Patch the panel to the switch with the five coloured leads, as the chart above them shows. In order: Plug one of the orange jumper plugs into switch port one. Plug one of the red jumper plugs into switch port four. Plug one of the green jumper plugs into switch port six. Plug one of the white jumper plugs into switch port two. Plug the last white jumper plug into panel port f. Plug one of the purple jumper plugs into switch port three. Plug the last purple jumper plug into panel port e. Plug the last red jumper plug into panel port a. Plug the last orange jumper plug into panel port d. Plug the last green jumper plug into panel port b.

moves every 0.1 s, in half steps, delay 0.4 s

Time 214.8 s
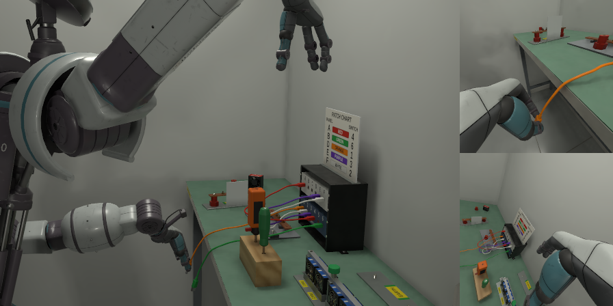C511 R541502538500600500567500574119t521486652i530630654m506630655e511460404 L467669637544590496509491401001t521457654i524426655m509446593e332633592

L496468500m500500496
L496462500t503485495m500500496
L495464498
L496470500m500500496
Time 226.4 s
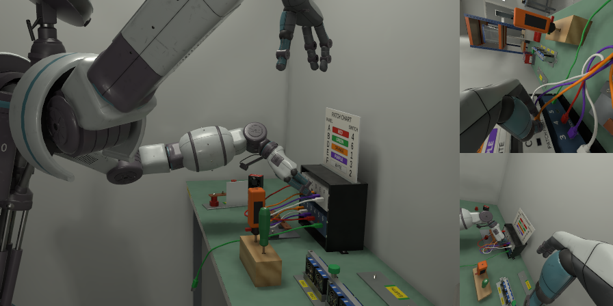C511 R540502538500600500567500574119t521486652i530630654m506630655e512461404 L565605639574567511481504598000t522455653i524428655m509445583e417583634

Le511488500
L518502508
L510502504
L502502499
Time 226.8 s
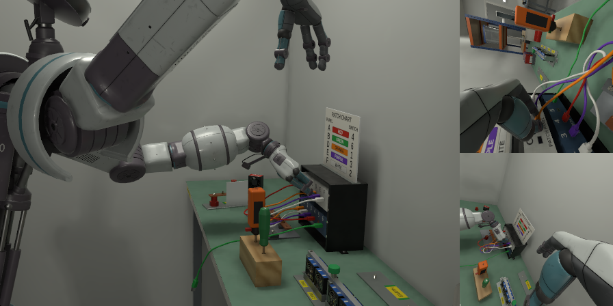C511 R540502537500600500567500574119t521486652i530630654m506630655e511461404 L566604639574567510482504598000t523454653i525428655m509445579e419582633

L497502499
L497502497
hold
hold
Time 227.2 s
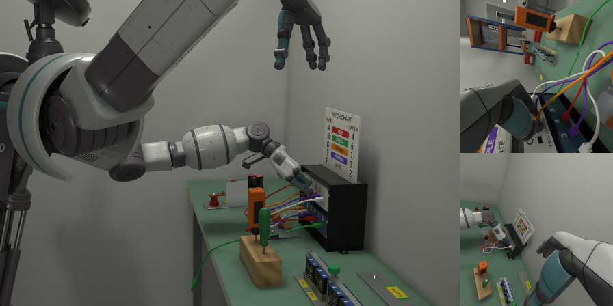C511 R540502537500600500567500574119t521486652i530630654m506630655e511461404 L566604639574567510482504598000t523455653i525428655m509445579e419581634

L501500497
hold
L502500499
hold
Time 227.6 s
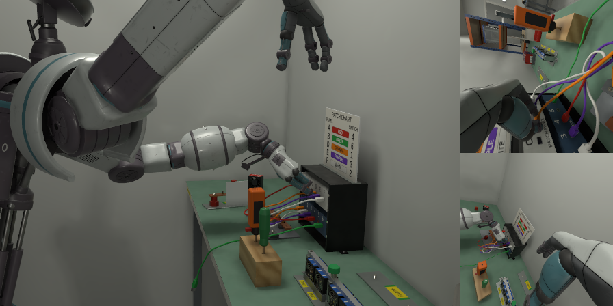C511 R541502538500600500568501574119t521486652i530630654m506630655e512461404 L566605639574566511482504598000t522455653i524428655m509445579e417582635

hold
Lt503473489i505527488m500499500
Lt501493498i501507498m500499500
Lt500501500i500499500m500501500
Lm500501500
Li500499500
Lt500500499i500499500
Lt500503500i499496500
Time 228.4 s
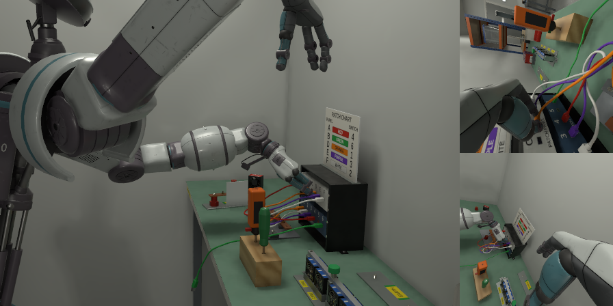C511 R540502538500600500567500574119t521486652i530630654m506630655e512461404 L566605639574566511482504598000t522455653i524428655m509444578e418582634

Lt500504499i499494499
hold
Lt500501500i499493500
L502498495
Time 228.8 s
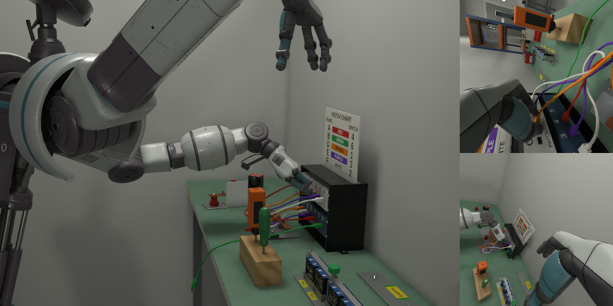C511 R540502538500600500567500574119t521486652i530630654m506630655e512461404 L566605639574566511482504598001t522458653i524426655m509445579e417582634

L500490494i499494501
L493478494501494502500i499494501
L484464493500492504500
L475456493500488506500
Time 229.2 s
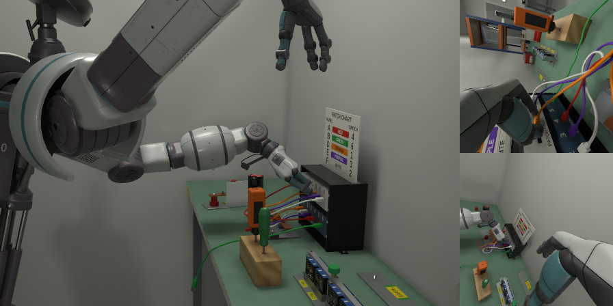C511 R540502538500600500567500574119t521486652i530630654m506630655e512461404 L566604640574566511482504598006t521461652i524424654m509445579e417582635

L467456492497482510500t500501500i500502500m500500504
L459464490496476512500i500504500m500500507
L455474490495472515500m500500511
L455480490494470517500m500500508
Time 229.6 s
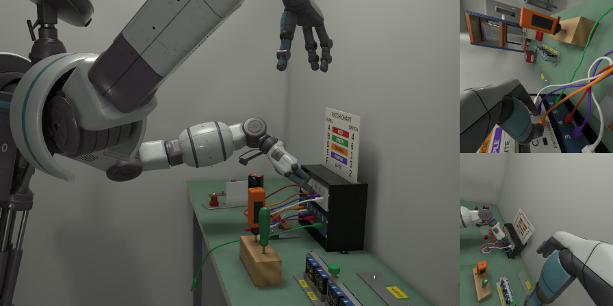C511 R541502538500600500568501574119t521486652i530630654m506630655e512461404 L564600638572568514478504598008t521461653i523418655m509445579e415581636

L454484488493468520500t500500501i500501500m500500506e464476528
L454484486493468520500
L452484489492468518500m500500503
L451488490492468518500
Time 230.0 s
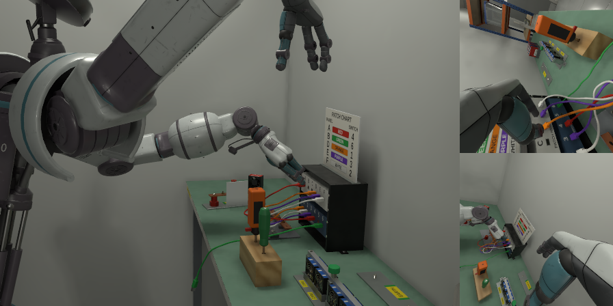C511 R540502538500600500567500574119t521486652i530630654m506630655e512461404 L555593637563574524461503592007t521461653i523422655m509446587e407579642

L448492489492466518500
L445496487490466517500
L441502487487468516500
L437508489484468515500
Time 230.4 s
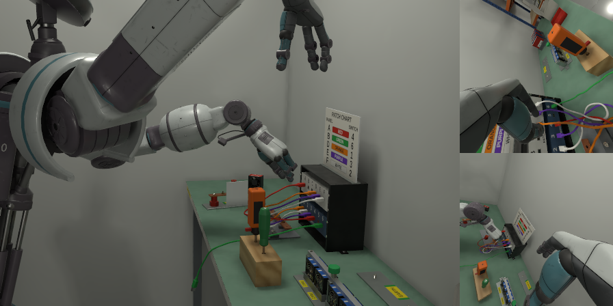C511 R541502538500600500567500574119t521486652i530630654m506630655e512461404 L545590635546583533441501581007t521461654i523422655m509446592e401574647

L434508490484466513500
L431510489484466513500
L431510489484468513500
L433512488484468513500
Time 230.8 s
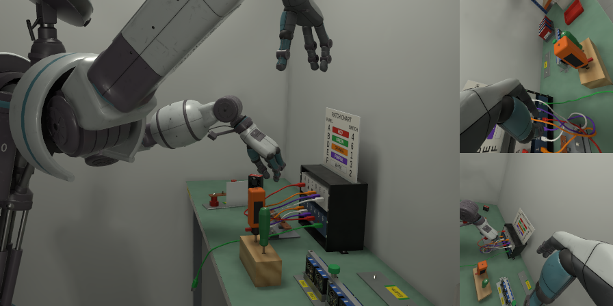C511 R541502538500600500567500574119t521486652i530630654m506630655e512461404 L532590632528589535424499565007t521461654i523422655m509446593e395573649

L434510490484466513500
L434510490486466512500
L434510490484468513500
L434514490484468513500
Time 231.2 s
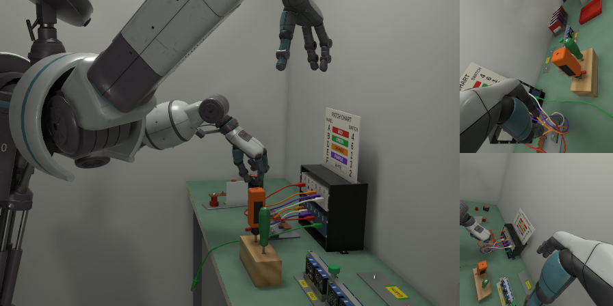C511 R540502538500600500567500574119t521486652i530630654m506630655e512461404 L518593630513595529411498545007t521461654i523422655m509446593e386575651

L436518491484466513500
L439528492483466511500
L446540494481468507500
L450554494482468503500
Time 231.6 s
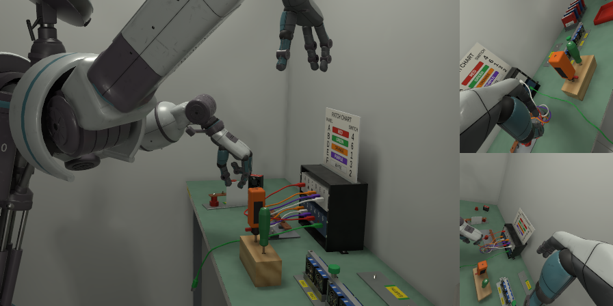C511 R541502538500600500567500574119t521486652i530630654m506630655e512461404 L504595627500598519403495524007t521461654i523422655m509446593e378578651

L455564496481468501500e438530486
L458568497481466501500
L460570497480466499500
L459572495480466499500
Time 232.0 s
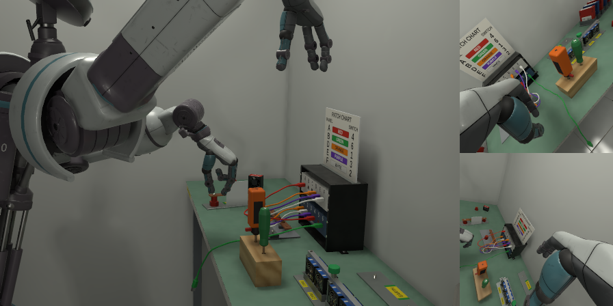C511 R541502538500600500567500574119t521486652i530630654m506630655e512461404 L491601625491599506400491502007t521461654i523422655m509446593e368581651

L460572497480468499500
L458572497480468499500
L458572497480468499500
L457572496482466499500
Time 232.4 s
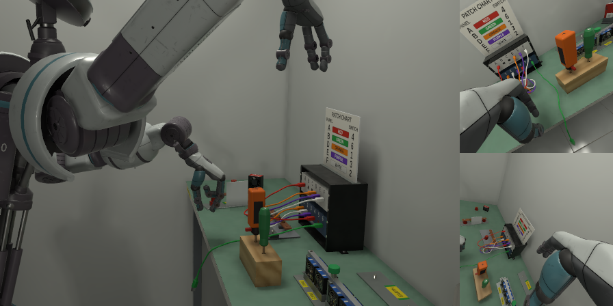C511 R541502538500600500567500574119t521486652i530630654m506630655e512461404 L483615623492599490403490479007t521461654i523422655m509446593e356588647

L460572497482466499500
L462572496481466497500
L469570497481466495500
L478566498483466494500
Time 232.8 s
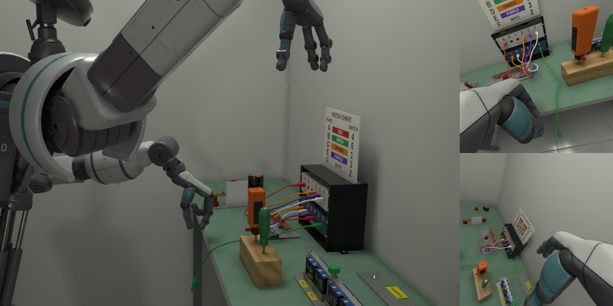C511 R541502538500600500567500574119t521486652i530630654m506630655e512461404 L475630622496597474410486459007t521461654i523422655m509446593e342595641

L485564500484468491500
L492562501485468491500e465526460
L496564500485468491500e471528460
L499560498487470490500
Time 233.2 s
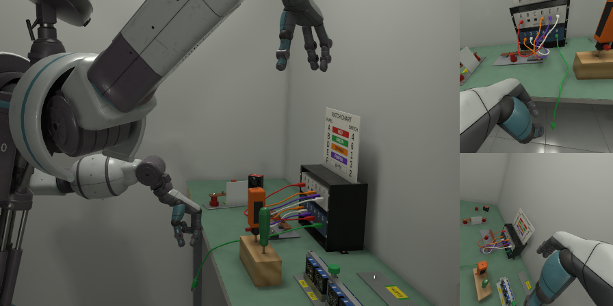C511 R540502538500600500567500574119t521486652i530630654m506630655e512461404 L468644621507592462421481441007t521461654i523422655m509446593e330600634

L501558493491476493500
L508552488493484494500
L512546487496490495500
L512542487497492497500
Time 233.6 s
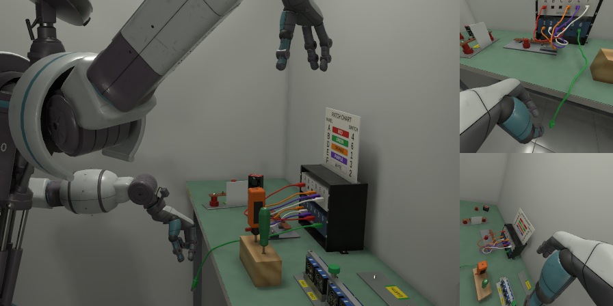C511 R540502538500600500567500574119t521486652i530630654m506630655e511460404 L467656621522587455435479427007t521461654i523422655m509446593e323606626

L509530490
L506520493
hold
hold
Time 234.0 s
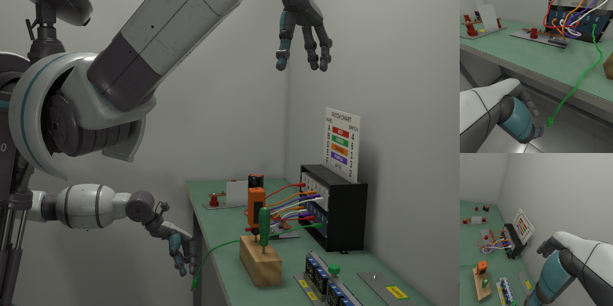C511 R540502538500600500567500574119t521486652i530630654m506630655e511460404 L469666618530583453442477422007t521461654i523422655m509446593e321613618

hold
L505502491t500502500i500498500
L513504484502498499500t500503500
L516506481
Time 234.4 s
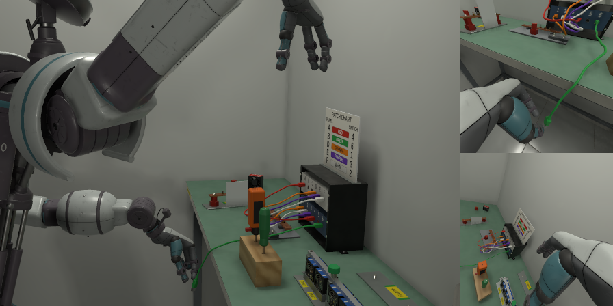C511 R540502538500600500567500574119t521486652i530630654m506630655e511460404 L470670617531583454443477421007t521461654i523422655m509446593e322615615

L513506484
L512506487
L511506489
L508506493
L507504495
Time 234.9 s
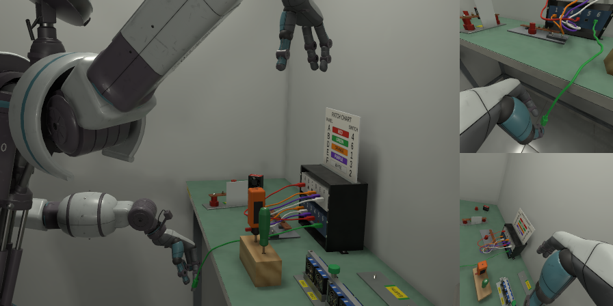C511 R541502538500600500567500574119t521486652i530630654m506630655e511460404 L472670615532583454444478420010t521464654i523421655m509446593e324618613

hold
hold
hold
Lt500497500i500502500
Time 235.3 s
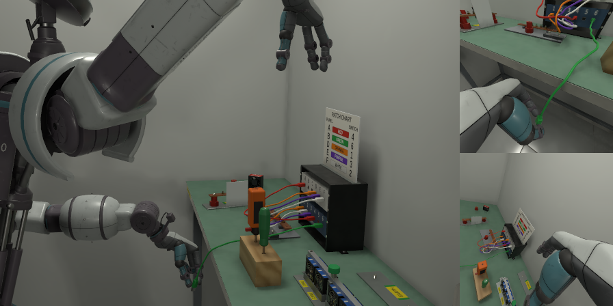C511 R540502538500600500567500574119t521486652i530630654m506630655e511460404 L474672613532583455444478420010t521464654i523420655m509446593e326620612

Lt500493500i500505500
L499500498
Lt500494500i501505500
Lt500495500i501505500
Lt500499500i500501500
Lt501494498i501506498m500500499
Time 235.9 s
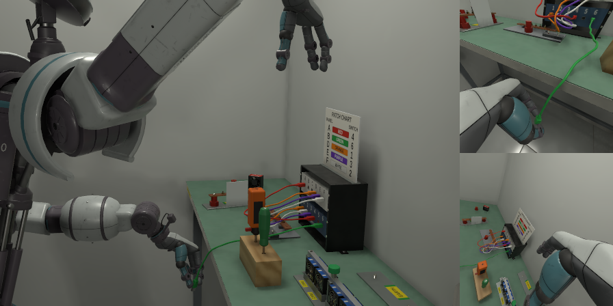C511 R540502538500600500567500574119t521486652i530630654m506630655e511460404 L475672613532583455444478420007t521462654i523422655m509446593e326620612

Lt501488496i501511496m500500496
Lt502484495i503515495
Li502514495m500500496
Li503515495m500500496
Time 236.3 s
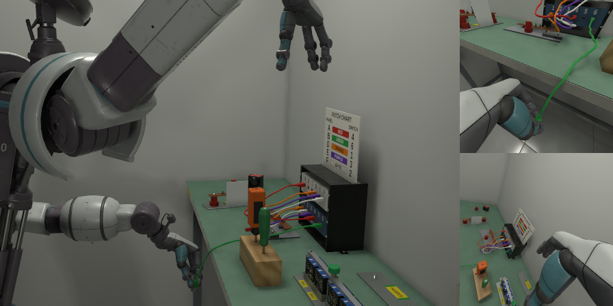C511 R541502538500600500567500574119t521486652i530630654m506630655e511460404 L475672612532583455444478420001t521457654i524426656m509446593e326620612

Li502515495m500500496
Lm500500496
hold
Lt502485495m500500496
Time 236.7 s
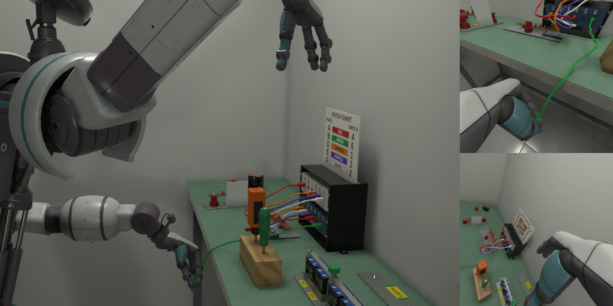C511 R541502538500600500567500574119t521486652i530630654m506630655e511460404 L475672612532583455444478420000t521456653i524427655m509446589e326620612

L498496501
L498492501m500500496
L496486500
L495478498m500499498
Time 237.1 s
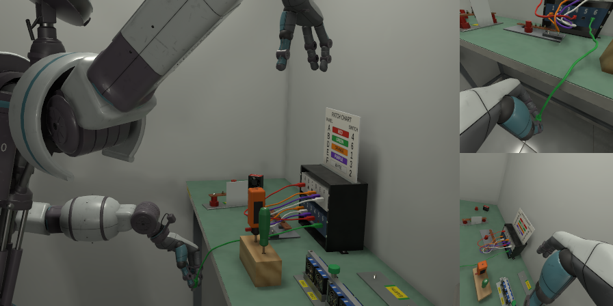C511 R541502538500600500567500574119t521486652i530630654m506630655e511460404 L475672612532583455444478420000t521456653i524427655m509446584e326620612

L493468499
L491462499e492484518
L491464499
L491470499
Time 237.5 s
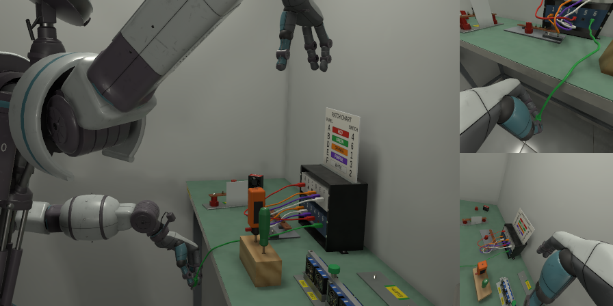C511 R541502538500600500567500574119t521486652i530630654m506630655e511460404 L474670612532583455444478420000t521455653i524427655m509446580e326619612

L495482498
hold
hold
hold
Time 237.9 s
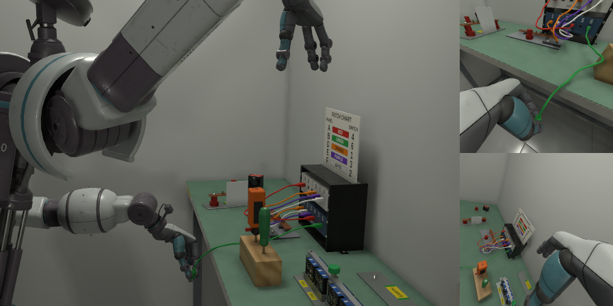C511 R541502538500600500567500574119t521486652i530630654m506630655e512461404 L473664612532583455444478420000t521455653i524427655m509445579e324617615

L499488509503506501500
L496474517506512504500
L493454531509518507500
L491442536512524508500
L490428545514530507500
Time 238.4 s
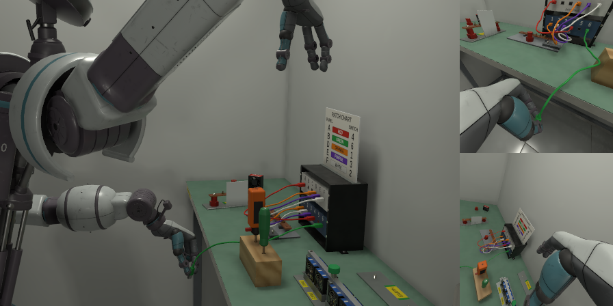C511 R541502538500600500567500574119t521486652i530630654m506630655e512461404 L472661612532583455444478420000t521455653i524427655m509445579e324616615

L487424548516534509500
L488422550517534510500
L491424547516534509500
L498430544516534507500
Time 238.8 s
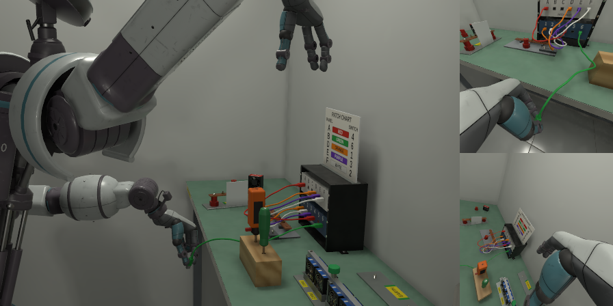C511 R540502538500600500567500574119t521486652i530630654m506630655e511461404 L470653617523587457436480426000t521455653i524427655m509445579e325610623

L508436540517534504500
L518444538519534503500
L524450533520532501500
L528456532519532499500
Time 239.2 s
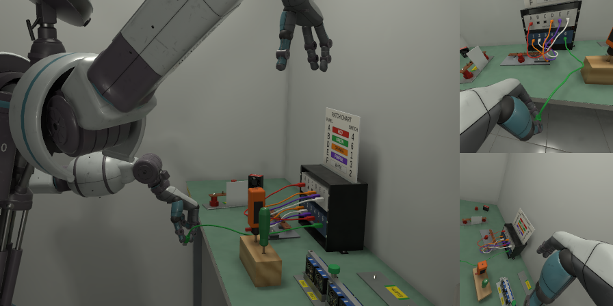C511 R540502538500600499567500574119t521486652i530630654m506630655e511460404 L467638627508593464421484441000t522455653i524427655m509445579e327598635

L528456532518532497500
L528456532520534496500
L527456530521534498500
L527458530521534498500
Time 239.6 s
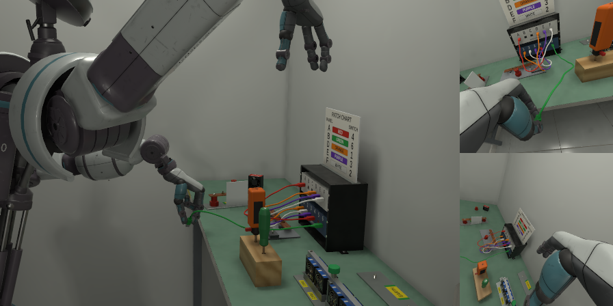C511 R540502538500600499567500574119t521486652i530630654m506630655e511460404 L470627635499597476410488459000t522455653i524427655m509445579e333590642

L527456530519532499500
L525458531518532497500e530468520
L525456531520532496500
L526458533520532496500
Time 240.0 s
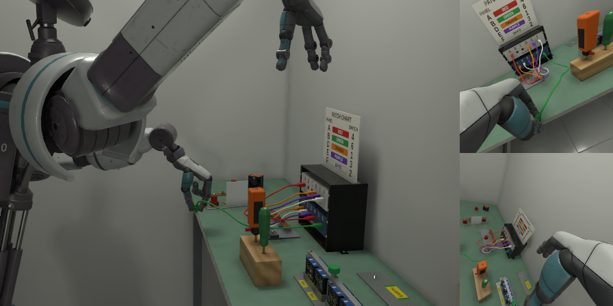C511 R540502538500600499567500574119t521486652i530630654m506630655e511460404 L475618642496599490402494480000t522455653i524427655m509445579e340586646

L528460527518534497500
L533464523517534495500
L539468517517532493500
L545474510515532490500
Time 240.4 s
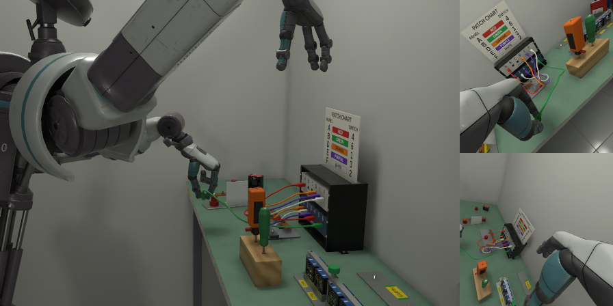C511 R541502538500600500567500574119t521486652i530630654m506630655e511460404 L480609649497600505400497502000t522455653i524427655m509445579e346580650

L551478503514532486500
L553482498513534484500
L555484497512532482500
L554484495512532482500
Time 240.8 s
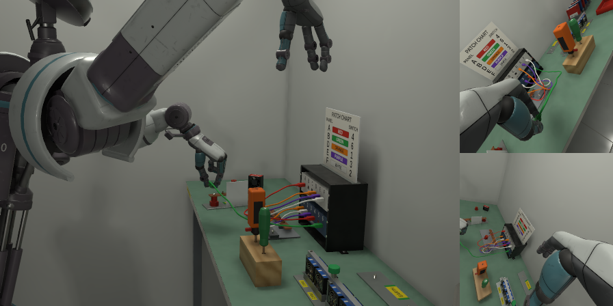C511 R541502538500600499567500574119t521486652i530630654m506630655e511460404 L487602654503598518403498525000t522455653i524427655m509445579e353576653

L555484497512532482500
L556484499513534484500
L556484499513534484500
L556484499512534482500
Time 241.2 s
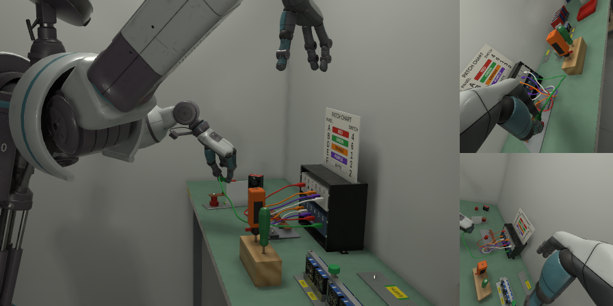C511 R540502538500600500567500574119t521486652i530630654m506630655e511460404 L498597655518595525412504547000t522455653i524427655m509445579e360577653

L556486499510532483500
L556486499511532485500
L556486499513532484500
L560496500510532483500
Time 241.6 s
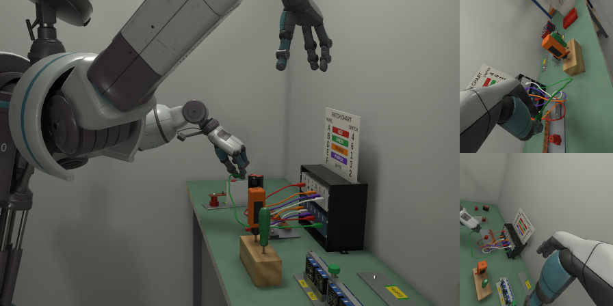C511 R540502538500600500567500574119t521486652i530630654m506630655e511460404 L510594655534590528426508567000t522455653i524427655m509445579e368577652

L565508500509530484500
L571522499507528484500
L575530500507526484500
L575538500503524486500
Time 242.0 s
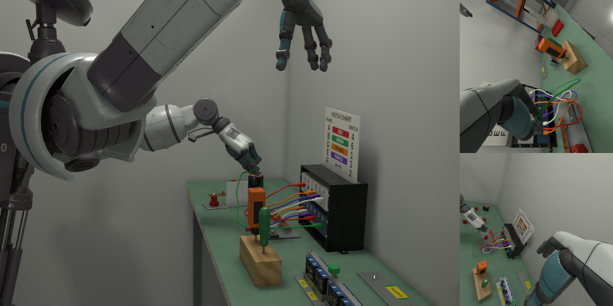C511 R540502538500600500567500574119t521486652i530630654m506630655e511460404 L522591654550583525444509582000t522455653i524427655m509445579e378578651

L572538501504520488500
L564534502503514490500
L555528504502508495500e559490481
L543522506501504497500
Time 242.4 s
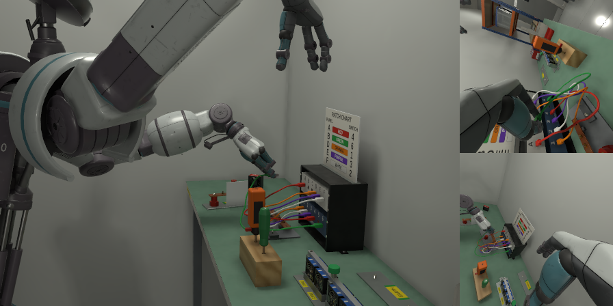C511 R540502538500600499567500574119t521486652i530630654m506630655e511460404 L537594654563575517463510593000t522455653i524427655m509445579e392581646

L535516507501502497500
L526516505
L519510503
L510504503
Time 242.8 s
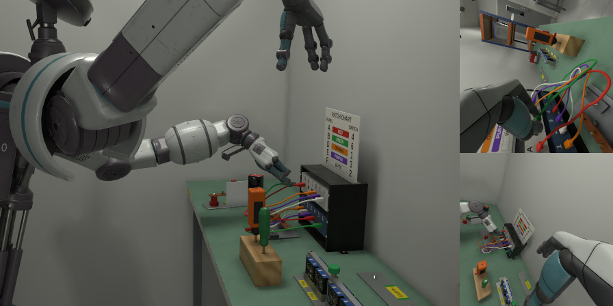C511 R541502538500600499567500574119t521486652i530630654m506630655e511460404 L551601654570571510475511596000t522455653i524427655m509445579e406582641

hold
hold
hold
L503500501501502502500
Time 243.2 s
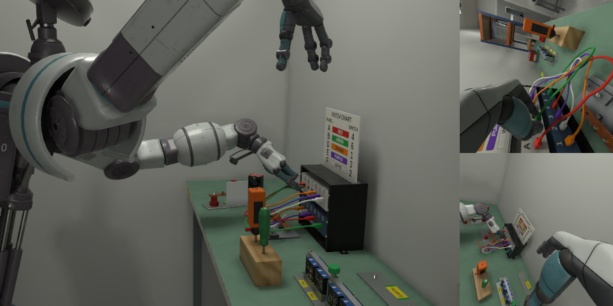C511 R541502538500600500567500574119t521486652i530630654m506630655e511460404 L557604656571570509476511596000t522455653i524427655m509445579e413580638

L507502501499504503500
L512502502
L512502504
L512500502
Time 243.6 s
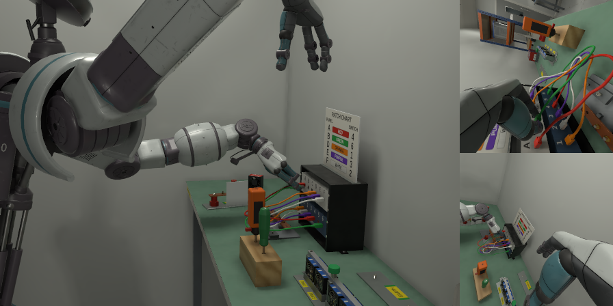C511 R540502538500600500567500574119t521486652i530630654m506630655e512461404 L557604656571570510476511596000t522455653i524427655m509445579e413580638

L509498501
L507500501
L507500501
L507500501
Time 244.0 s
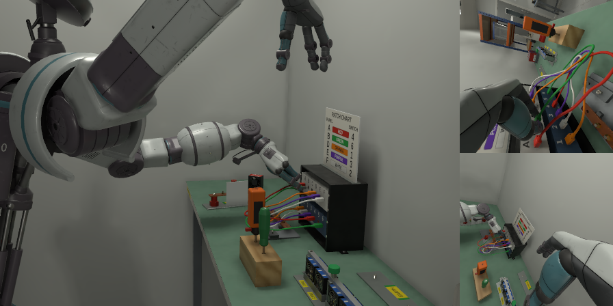C511 R541502538500600500567500574119t521486652i530630654m506630655e512461404 L559605656570571508478511597000t522455653i524427655m509445579e416578637

L509500501
L510500503
L510498503
L512500504
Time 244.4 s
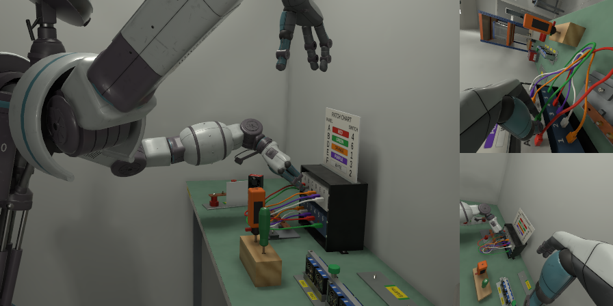C511 R540502538500600500567500574119t521486652i530630654m506630655e511461404 L561604657570571508478511597000t522455653i524427655m509445579e418577636

L512500504
L512502504
hold
L501502502
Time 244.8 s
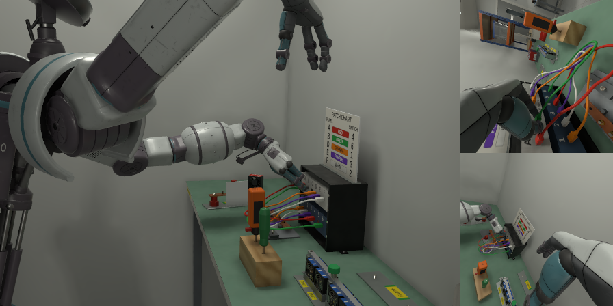C511 R540502538500600500567500574119t521486652i530630654m506630655e511461404 L562604657570571508478511597000t522455653i524427655m509445579e420576636

hold
hold
hold
hold
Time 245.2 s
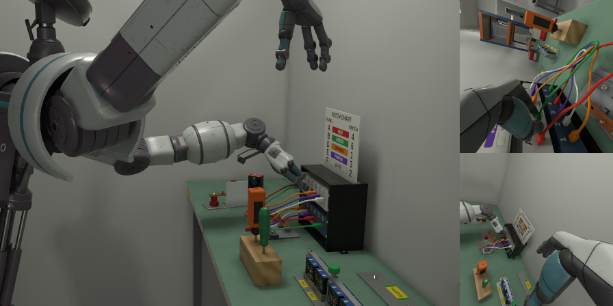C511 R540502538500600500567500574119t521486652i530630654m506630655e511461404 L563604657570571508478511597000t523455653i524427655m509445579e421575635

hold
L500500500
hold
hold
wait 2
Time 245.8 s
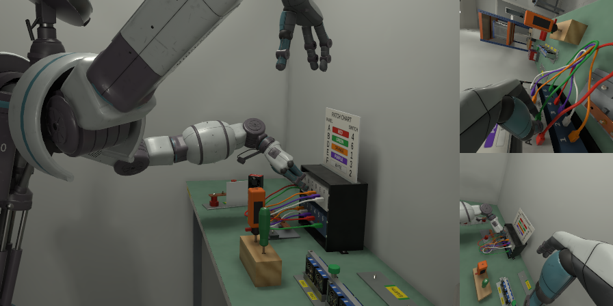C511 R540502538500600500567500574119t521486652i530630654m506630655e512461404 L562604657570571508478511597000t523455653i524427655m509445579e421576636

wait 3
L500500500t500489497i502513496
Lt500496499i501505499
Lt500501500i500499500
hold
Lt500501500
Lt500502500i500500499
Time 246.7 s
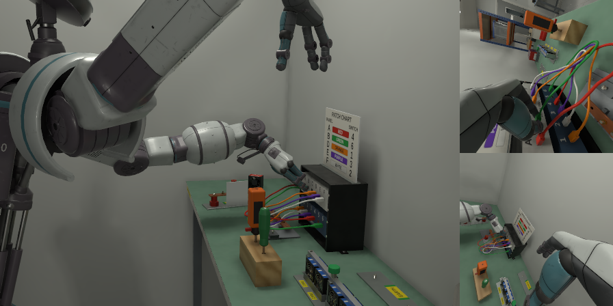C511 R540502538500600500567500574119t521486652i530630654m506630655e511461404 L562604656570571508478511597000t522455653i524426655m509445579e421576636

Lt500503500i500499500
hold
Lt500504500i500499500
L497504503504502499500
L494506502509504496500i500501500
